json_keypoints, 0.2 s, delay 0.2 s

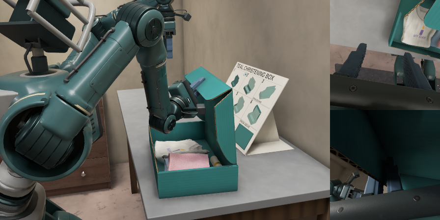R 492 82 277, 77 54 34, 42 -3 -90, 7. L 447 331 344, 1 0 -100, -9 -100 -1, 60. Base. Camera 148 -862 497, 22 93 -29, 97 -24 -4
{"right": {"points": [399.4, 17.5, 235.9, 486.0, 82.5, 289.5, 497.6, 81.7, 264.8]}, "left": {"points": [445.9, 330.0, 464.2, 443.5, 290.5, 344.0, 450.9, 370.5, 344.5]}, "base": [0.0, 0.0, 0.000]}

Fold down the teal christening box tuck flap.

{"right": {"points": [406.6, 18.1, 216.2, 487.1, 83.6, 278.1, 501.7, 82.1, 254.2]}, "left": {"points": [446.8, 329.8, 464.2, 444.2, 290.5, 344.0, 451.7, 370.4, 344.5]}, "base": [0.0, 0.1, 0.000]}
